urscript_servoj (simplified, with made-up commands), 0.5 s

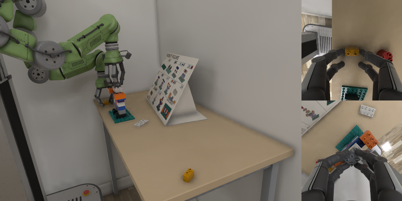R joints -28 -36 84 66 116 152 -83, 381 -33 168, -1 0 -100, -67 -74 1, 11, tips 19 -13 146, 18 15 146, -18 12 146, -18 -13 146. L joints -6 -24 24 105 131 133 -36, 350 171 20, 0 0 -100, 99 13 0, 34, tips 18 25 147, 18 -25 147, -18 -26 147, -18 25 146. Torso joints 724. Base. Camera 199 -948 363, 34 89 -31, 92 -38 -8
right: servoj([-0.4973, -0.6260, 1.4639, 1.1542, 2.0309, 2.6603, -1.4530])
right: rq_move(232)
right: set_thumb([0.019, -0.013, 0.146])
right: set_index([0.018, 0.015, 0.146])
right: set_middle([-0.018, 0.012, 0.146])
right: set_ring([-0.018, -0.013, 0.146])
left: servoj([-0.0987, -0.4220, 0.4222, 1.8308, 2.2875, 2.3197, -0.6275])
left: rq_move(186)
left: set_thumb([0.018, 0.025, 0.147])
left: set_index([0.018, -0.025, 0.147])
left: set_middle([-0.018, -0.026, 0.147])
left: set_ring([-0.018, 0.025, 0.146])
set_torso([0.724])
set_base([0.000, 0.000, 0.0000])

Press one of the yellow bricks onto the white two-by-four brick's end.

right: servoj([-0.4817, -0.6741, 1.6119, 1.0779, 1.9687, 2.7319, -1.5380])
right: rq_move(150)
right: set_thumb([0.018, -0.033, 0.146])
right: set_index([0.018, 0.034, 0.146])
right: set_middle([-0.018, 0.033, 0.146])
right: set_ring([-0.018, -0.034, 0.147])
left: servoj([-0.0988, -0.4224, 0.4215, 1.8328, 2.2894, 2.3169, -0.6250])
left: rq_move(197)
left: set_thumb([0.018, 0.024, 0.147])
left: set_index([0.018, -0.021, 0.146])
left: set_middle([-0.018, -0.016, 0.147])
left: set_ring([-0.018, 0.016, 0.146])
set_base([0.000, 0.000, 0.0001])
